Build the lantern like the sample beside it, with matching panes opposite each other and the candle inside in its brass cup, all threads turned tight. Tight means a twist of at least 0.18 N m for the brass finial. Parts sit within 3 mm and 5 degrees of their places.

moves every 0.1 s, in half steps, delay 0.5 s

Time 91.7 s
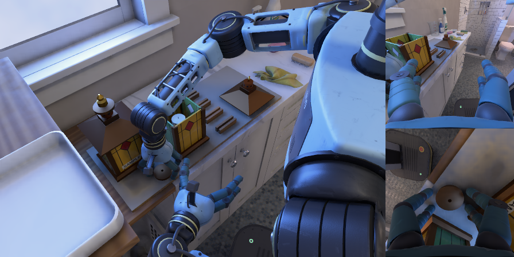C548 R468665361500600500401500516059t518462631i519538631m481538631r481462631e520585412 L504634335539524589591500460112t519566631i519434631m481434631r481566631e553633258

hold
hold
R502500500
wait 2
R502502500t500512500i500488500m500488500r500512500
R502506500
R502506500t500512500i500488500m500488500r500512500
Rt500501500i500499500m500499500r500501500
Rt500505499i500494499m500494499r500506499
Rt500509498i500487497m500487497r500513497
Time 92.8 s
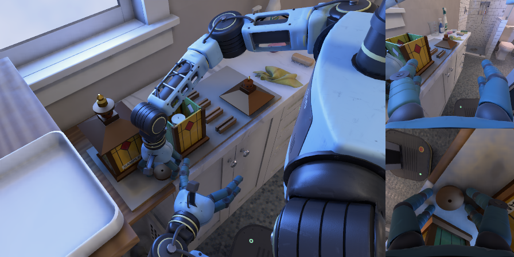C548 R468664361500600500401500516059t518462631i519538631m481538631r481462631e520585412 L504634335539524589591500460112t519566631i519434631m481434631r481566631e553633258

Rt500511497i500485496m500485496r500516496
R504500501
R515478497
R529454495500496500500
R550426491500492500500r500513497e510458534
R572412487500488500500e515450541
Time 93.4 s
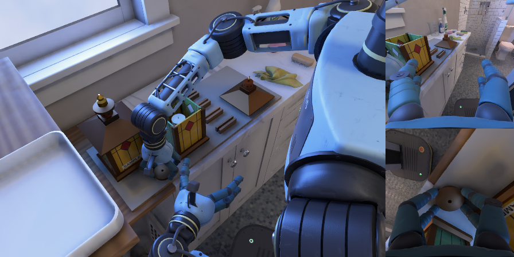C548 R468665361500600499401500516040t519472631i519528631m481529631r481472631e520586412 L504634335539524589591500460112t519566631i519434631m481434631r481566631e553633258

R585404483500486500500e519450542
R588404484500484498500e519452538
R590402488500486498500e520452534
R590404497500488498500e522450535
R589408515500496498500
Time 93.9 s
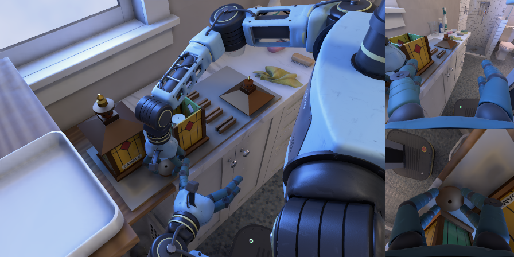C548 R474657360499600499401500513038t519473630i519527631m481528631r481473631e521582415 L504634335539524589591500460112t519566631i519434631m481434631r481566631e553633258

R587416537500504498500
R577430567501516496500
R566444592501526496500
R550462611500534498500
R541476620500540498500
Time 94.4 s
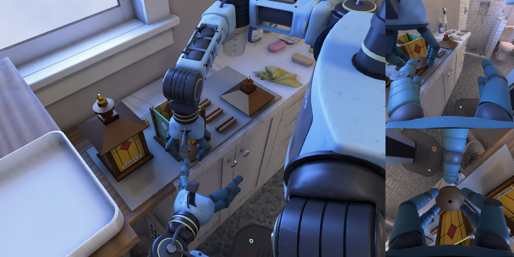C548 R493635357499600499400499503038t519473630i519527631m481528631r481473631e526571424 L504634335539524589591500460112t519566631i519434631m481434631r481566631e553633258

R534482624500542498500
R531486626502544498500e626500546
R531486626502544498500e626500534
R531488626502544498500e620500521
R533490626502540498500
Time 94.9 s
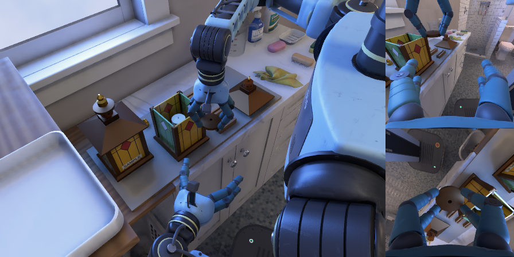C548 R507622375499600499402499519038t519473630i519527631m481528631r481473631e543565439 L504634335539524589591500460112t519566631i519434631m481434631r481566631e553633258

R538494625502534498500
R549504619502524498500
R561516611
R575530600502494498500
R583542589502478498500
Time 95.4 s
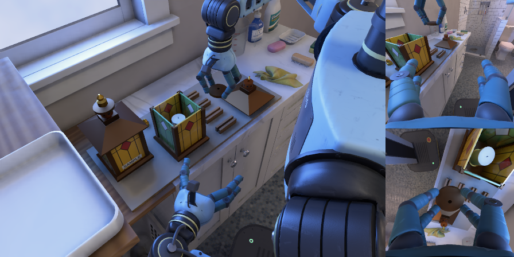C548 R513620402499600499413500549038t519473630i519527631m481528631r481473631e571565449 L504634335539524589591500460112t519566631i519434631m481434631r481566631e553633258

R591552576500464498500
R593558566500458500500
R582558552502462500500
R564552537502470498500
R537534519502482498500
